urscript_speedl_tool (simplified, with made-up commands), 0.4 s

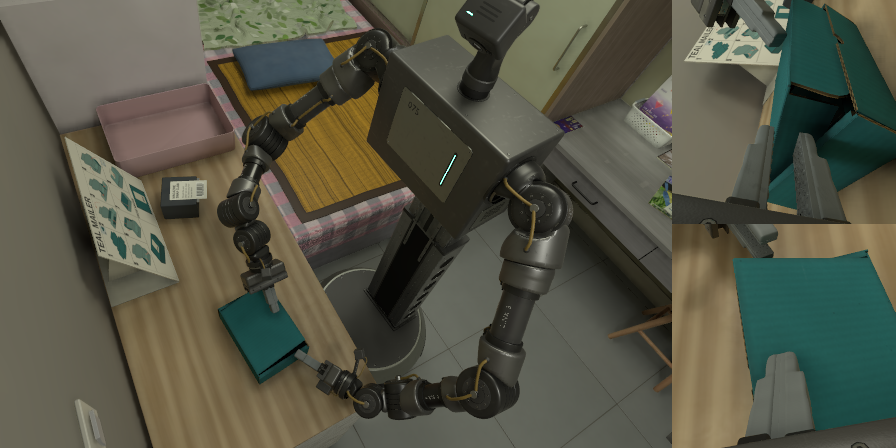R -14 1110 479, 33 74 -59, -83 -6 -55, 0. L 67 1135 358, -83 15 54, 26 96 13, 17. Base. Camera 1227, 11 82 57, 99 -14 0

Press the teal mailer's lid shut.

right: speedl(in_tool([-0.010, -0.008, 0.009, 0.00, 0.00, 0.00]), a=5)
right: rq_move(255)
left: speedl(in_tool([-0.008, -0.014, -0.051, -0.41, -0.31, -0.34]), a=5)
left: rq_move(163)
set_base([0.000, 0.000, 0.000])
